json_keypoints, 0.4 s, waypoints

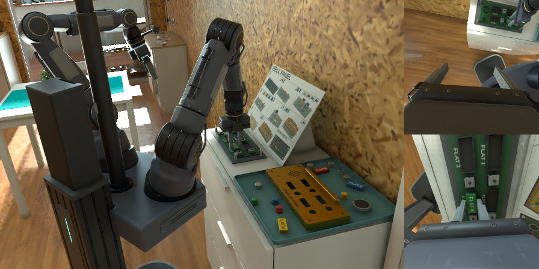R 448 -107 846, 0 0 -100, 82 -57 0, 25. L 336 212 1123, 27 -15 -95, -50 -86 0, 110. Base. Camera -556 -875 1493, 66 62 -43, 66 -75 -7
{"right": {"points": [448.2, -106.5, 966.0, 430.1, -93.7, 846.0, 466.7, -119.4, 846.1]}, "left": {"points": [304.1, 230.7, 1237.3, 303.3, 156.2, 1123.0, 368.7, 268.5, 1123.2]}, "base": [0.0, 0.0, 0.000]}

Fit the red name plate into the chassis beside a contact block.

{"right": {"points": [448.2, -106.9, 969.6, 425.7, -90.9, 849.5, 471.2, -123.2, 849.7]}, "left": {"points": [303.8, 230.6, 1237.4, 303.0, 156.1, 1123.1, 368.5, 268.4, 1123.4]}, "base": [0.1, 0.0, 0.000]}
